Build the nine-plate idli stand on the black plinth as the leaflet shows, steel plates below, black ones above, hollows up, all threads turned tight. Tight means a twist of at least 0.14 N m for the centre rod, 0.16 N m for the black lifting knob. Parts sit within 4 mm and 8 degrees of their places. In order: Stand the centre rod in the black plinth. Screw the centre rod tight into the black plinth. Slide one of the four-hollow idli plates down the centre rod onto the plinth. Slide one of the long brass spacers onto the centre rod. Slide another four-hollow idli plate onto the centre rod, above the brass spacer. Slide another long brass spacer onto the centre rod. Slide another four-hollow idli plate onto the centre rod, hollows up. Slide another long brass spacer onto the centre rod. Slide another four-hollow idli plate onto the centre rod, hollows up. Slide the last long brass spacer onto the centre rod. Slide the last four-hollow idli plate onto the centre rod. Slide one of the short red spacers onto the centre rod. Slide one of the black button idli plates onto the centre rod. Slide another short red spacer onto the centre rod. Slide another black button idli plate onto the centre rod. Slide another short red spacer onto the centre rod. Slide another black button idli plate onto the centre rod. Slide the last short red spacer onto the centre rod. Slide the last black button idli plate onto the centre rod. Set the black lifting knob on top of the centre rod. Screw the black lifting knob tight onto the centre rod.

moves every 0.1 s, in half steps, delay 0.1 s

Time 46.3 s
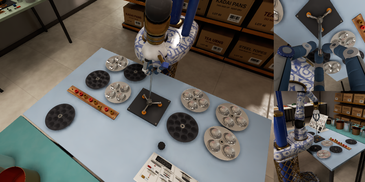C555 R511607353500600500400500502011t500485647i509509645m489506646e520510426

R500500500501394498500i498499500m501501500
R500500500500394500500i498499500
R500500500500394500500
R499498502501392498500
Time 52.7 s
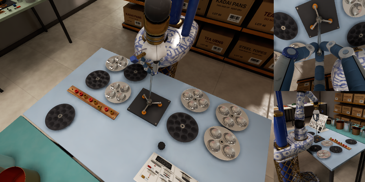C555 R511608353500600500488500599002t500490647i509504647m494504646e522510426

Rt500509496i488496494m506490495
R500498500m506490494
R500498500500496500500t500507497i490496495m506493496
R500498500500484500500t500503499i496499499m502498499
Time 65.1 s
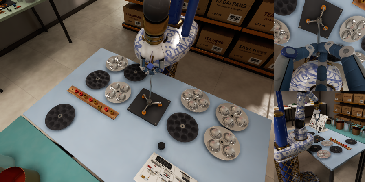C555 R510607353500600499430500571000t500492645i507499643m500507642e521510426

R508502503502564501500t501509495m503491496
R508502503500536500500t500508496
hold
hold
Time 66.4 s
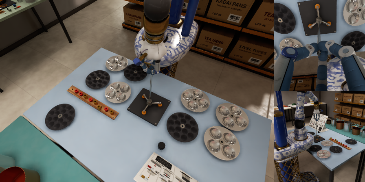C555 R510606353500600500464500593000t500492646i507499645m502508643e521510426

R506502502501466498500t500490500i508508501m486504502
R506502502501438498500t500480501i519513502m474510504
R504500501501410498500t500479502i520513503m473511505
R500498500500396500500t500487501i514510502m479505503
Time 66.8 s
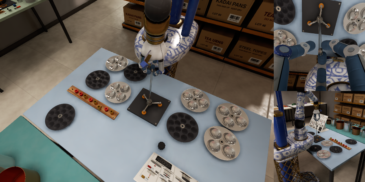C555 R511607353500600500428500570032t500475646i522509646m483515646e521510426

R500498500500392500500i505506501m490500501
R499498502501394498500t500499500m497498500
R499498502501394498500
R500498500501394498500
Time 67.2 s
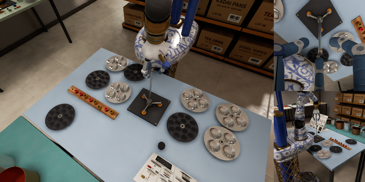C555 R511606353500600500400500507045t500470647i526515647m473516647e520510426

R500498500501394498500t500501500i499500500m501499500
R500498500499394497500
R500498500498394499500
R500498500500394500500
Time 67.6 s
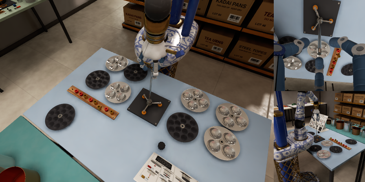C555 R511606353500600500424500434043t500471647i526515647m474515647e519510426

R500498500500394500500
R500498500501394498500
R500498500501394498500
R498498499500394500500
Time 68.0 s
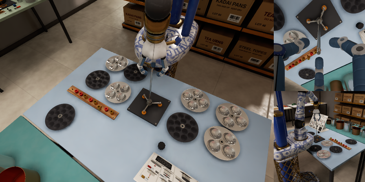C555 R511606353500600500493500400043t500471647i526515647m474515647e518509427

R500498500500394500500
R499498502501394498500
R500498500501394498500
R500498500500394500500
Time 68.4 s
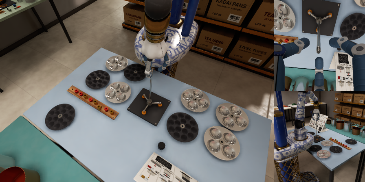C555 R511605353500600500573500432043t500471647i526515647m474515647e517509427

R500498500500396500500
R500498500500412500500
R500498500500436500500
R500498500500464500500
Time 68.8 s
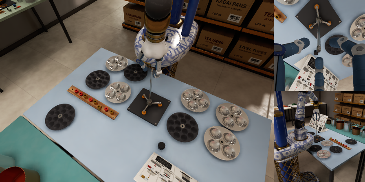C555 R511605353500600500599500484043t500471647i526515647m474515647e516509427

R500500500
hold
hold
R500506500501500498500
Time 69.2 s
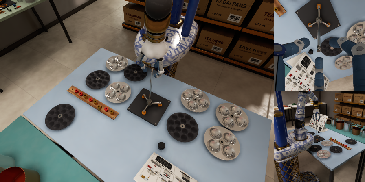C555 R511605353499600500600501495043t500471647i526515647m474515647e516509427

R498514499499498496500
R496522499501494490500
R496526501504490482500
R496528499506484477500
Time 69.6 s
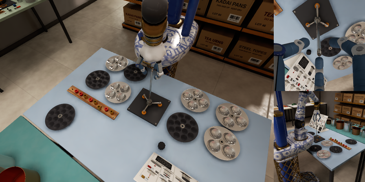C555 R511609353505600501600495498043t500471647i526515647m474515647e515510425

R496526499505482472500
R494524498504482470500
R494524500504482470500
R496524501502480469500e468522465
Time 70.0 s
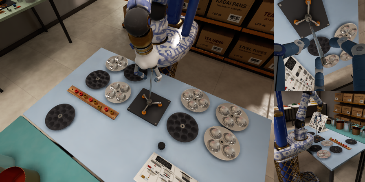C555 R510614353524597507596475510043t500471647i526515647m474515647e509513419

R496524499502482471500
R496532499501484473500
R496542499500484475500
R498558499500484483500
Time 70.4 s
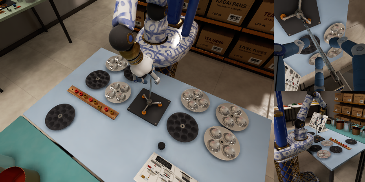C555 R510622353544589514585454524043t500471647i526515647m474515647e499520409

R500574500499486491500
R500586500499488496500
R500592500500490500500
R500594500499490502500
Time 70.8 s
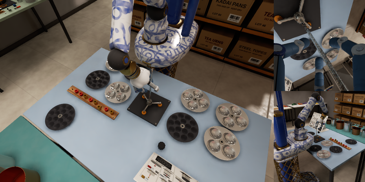C555 R510637353547586518580449531043t500471647i525515647m474515647e493527401

R500592500499490502500
R500586500499490502500
R500578500497492501500e492546461
R502560501497496501500
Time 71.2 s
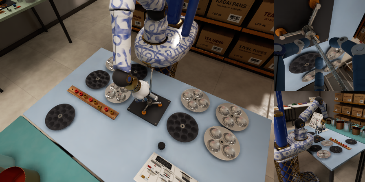C555 R510656353545586522578450537043t500471647i525515647m474515647e489539391

R499546502499498502500
R499530502
R500516500
R500506500
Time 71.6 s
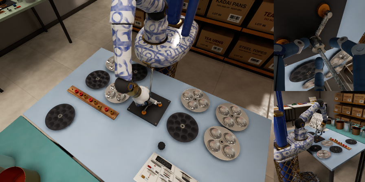C555 R510666353545587522578450538043t500471647i525515647m474515647e487546386

hold
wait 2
R500502500t500505500i495497500m504498500
R501504498
R501506498t500505500i495497500m504498500
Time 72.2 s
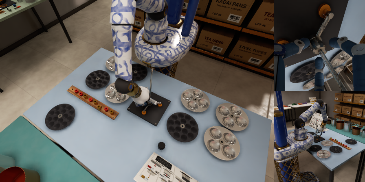C555 R510666353545587522578450538038t500473647i523513647m476514647e487546386

R501508498t500505500i495497500m504498500
Rt500505500i495497500m504498500
Rt500499500i495497500m504498500
Ri499499499m504498500
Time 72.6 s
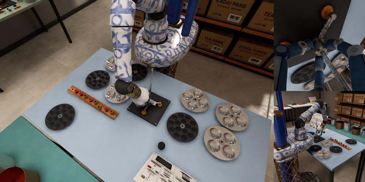C555 R509667352544587522578450538029t500478647i519511647m480512647e487547386

Rm504498500
Rm504497500
Rt500501500i497499499m501499499
Rt500506498i490495496m507496496
Rt500507498i489495496m508496496
Rt500508497i489494495m509496496
Rt500508497i489494495m510495495
R502500501501502498500t500509497i488493494m511494495
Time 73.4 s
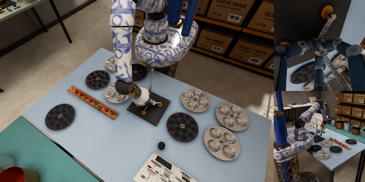C555 R509667352544587522578451538025t500477646i518510647m484509646e487547385

R502500501501506498500i487493493m512494494
R502500501500518500500t500510496i486492493m513493493
R501500503500532500500t500511496i484492493m514493493
R501500503500540500500t500511496i483492492m514492492
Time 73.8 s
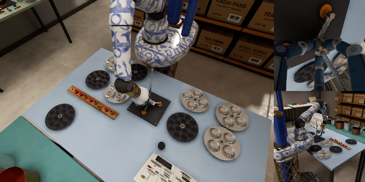C555 R509667352546587516583451528023t500480645i519508646m485509646e486545387

R501502504501542498500t500510496i481493490m515491491
R502502505501544498500i479493489m516489490
R502502505501546498500t500511496i478493489
R503502503501546498500t500512495i476493489m517487489
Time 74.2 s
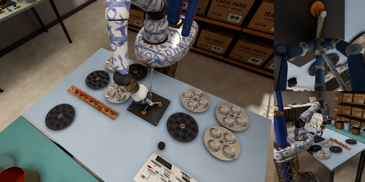C555 R509667352549587503587451505022t500480645i519506646m486510646e483543391

R505502504501544498500i475494488m518485488
R505502504501544498500t500513494i474494487m518484487e484490522
R507502505501546498500t500514494i472495486m519482485
R506504502501546498500t500515493m520481484
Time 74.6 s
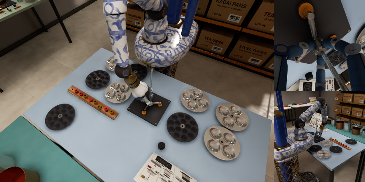C555 R509667353547587487584451477022t500480645i519503645m486512647e480540396

R506504502499544496500i472498487m521479483
R506502500499536496500t500516492i471499486m522480482
R506502500499526497500t500517492i470500485m523479481
R507504498499514497500t500518491i469501485m524478480
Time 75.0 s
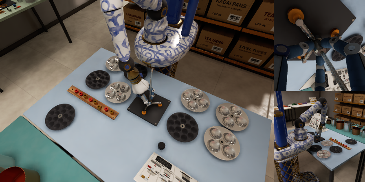C555 R509667353541587473574451454021t500481644i518501644m485511647e473539403

Ri468501484m525477478
R506502496t500519490i468501484m526476477
Ri467501483m527475476
R500500500500500500500t500520489i466502482m528475474
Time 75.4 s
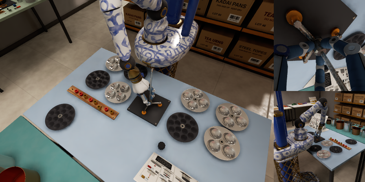C555 R509667353541587473573451453020t500481644i517501644m485511647e472539404

hold
R501500498t500519490i466502483m527475476
hold
R500500500500500500500i466503483m527475475
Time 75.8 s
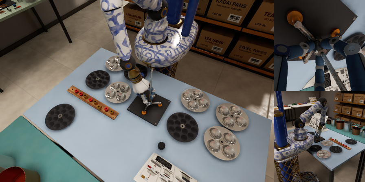C555 R509667354540588473574452453020t500482644i517502644m484510647e473539403

hold
Rt500515493i466503483
hold
Rt500512494i468500483m530480477
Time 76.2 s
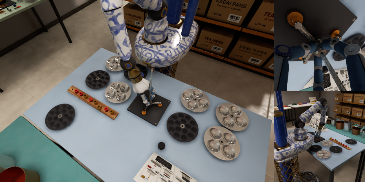C555 R509667354540588474575452453017t500486643i515505645m481503646e473539403

R503498492499502497500t500504498i484498493m514499495
R505498491499504496500t500498501i500498500m498508504
R505500491499504496500t500497500i501499499m496509504
R505500491t500497500m495510504
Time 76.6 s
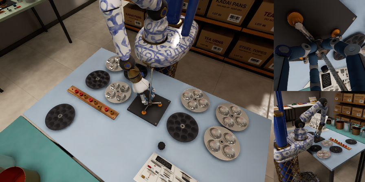C555 R509667354541587473573451452018t500485643i517504646m482496644e472539404

Rt500498499i500502499m496508501
Rt500498500i501503500m498507501
Rt500488502i509510501m493510500
Rt500479503i515514501m491511500
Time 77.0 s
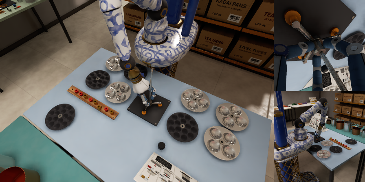C555 R510667353541587472572450452029t500480643i521507645m476509647e472539404

Rt500476504i512512501
Rt500474505i506506501
Rt500495501
Rt500506500i499500500m500501500
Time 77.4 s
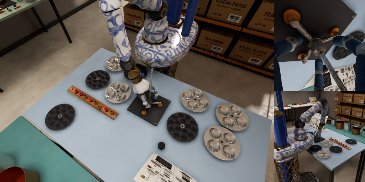C555 R510667353541587472572450452062t500455647i532518646m469517647e472540404

Rt500509500
hold
Rt500502500
hold
R499496502
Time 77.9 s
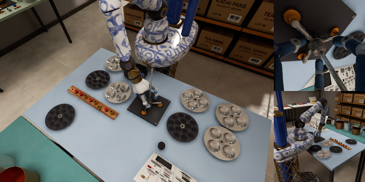C555 R510667353541587472572450452056t500464647i531518646m469518647e472540404

R497492503
R492484506
R488476509
R486470510
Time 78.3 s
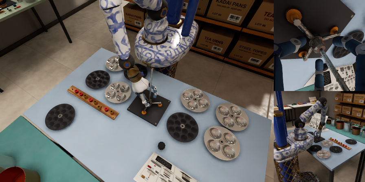C555 R508665354541587472572450452056t500464647i531518646m469518647e473538405

R486468510501500498500
R488472509
R490482505
R495490502
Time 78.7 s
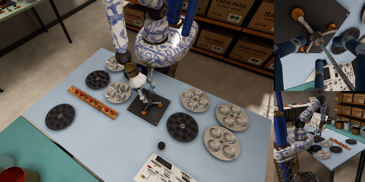C555 R505658356542587472572450452056t500464647i531518646m469518647e477531409

hold
hold
hold
R495494502504506501500t500497500i503501500m497502500
R487488506510514501500t500491500i508504500m492505500
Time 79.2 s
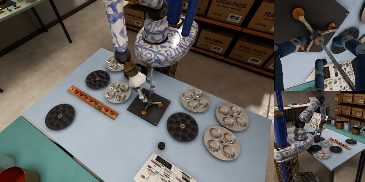C555 R505658356542587472572450452056t500464647i531518646m469518647e477531410

R476480513516524503500t500486500i512507500m488507500
R464476517522532503500t500483500i515509500m485509500
R456478523526540505500t500483500i516509500m484509500
R451484525528544505500t500483500i516509500m484509500
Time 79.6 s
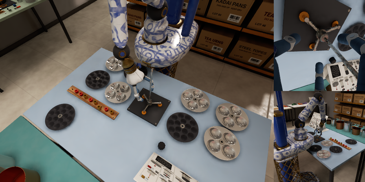C555 R500654359536590475563457436082t500450647i542524647m458524647e485525410

R447490526529548508500t500482500i516509500m484509500
R444496527526548509500t500482500i516509500m484509500
R443502525524548510500t500486500i514508500m486508500
R443506525523548512500m492505499
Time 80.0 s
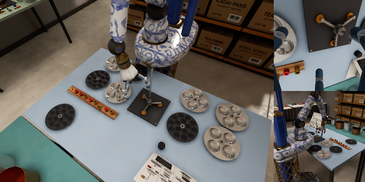C555 R489652364525595483538474411129t500427647i563536647m437536647e494521409

R445510525523548512500t500496499
R447514526521548514500
R445518525518550515500
R447522524516548516500e522520461
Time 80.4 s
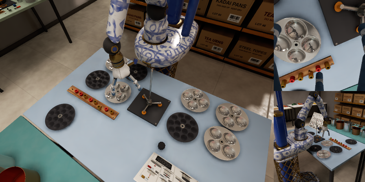C555 R475654371511599492501492400142t500418646i571541647m429541647e499523404

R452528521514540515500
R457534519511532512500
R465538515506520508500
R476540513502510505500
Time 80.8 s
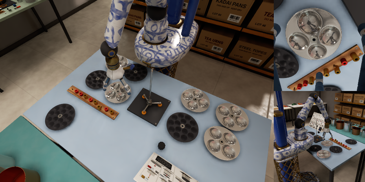C555 R466660375502600499475499403142t500418646i571541647m429541646e500527397

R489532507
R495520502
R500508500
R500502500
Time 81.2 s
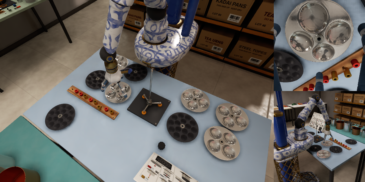C555 R463667376500600500471500404142t500418646i571541647m429541646e496532394

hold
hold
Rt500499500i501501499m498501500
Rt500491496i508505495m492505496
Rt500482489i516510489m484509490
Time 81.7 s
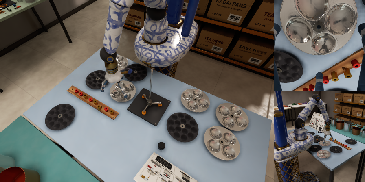C555 R463667376500600500471500404142t500415645i573542646m427543646e496532394

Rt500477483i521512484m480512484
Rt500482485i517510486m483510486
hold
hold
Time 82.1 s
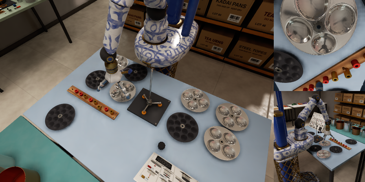C555 R463667376500600500471500404142t500392628i594554630m406554630e496532394

Rm498501498
hold
R500498500500498500500t500505504i495497503m504497503
R500492500500496500500
R502484501500488500500t500505504i496497503m505497503
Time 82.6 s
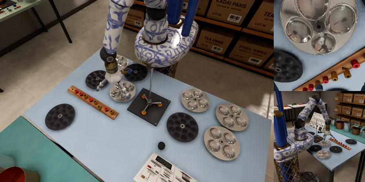C555 R463667376500600500472500404142t500393629i592553631m407554631e496532394

R502476501500476500500i497498503m503498503
R504472501500462500500t500505503i494496505m507496505
R508468503500452500500t500501501i500500499m501500500
R514470503501444498500m499501499
